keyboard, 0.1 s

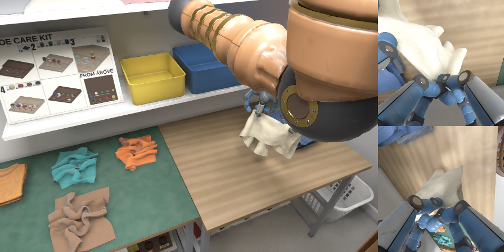R 435 637 763, -28 91 30, -64 5 -76, 1, tips 0 -9 177, -21 0 142, -3 12 177, -47 0 179. L 315 639 863, -9 99 13, -55 6 -83, 6, tips 0 3 174, -21 0 142, -1 -22 179, -47 0 179. Base. Camera 920, 0 64 77, 100 -1 0

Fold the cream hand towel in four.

R> f1 s1 e3 x1 L> d7 f1 w4 e3 x6
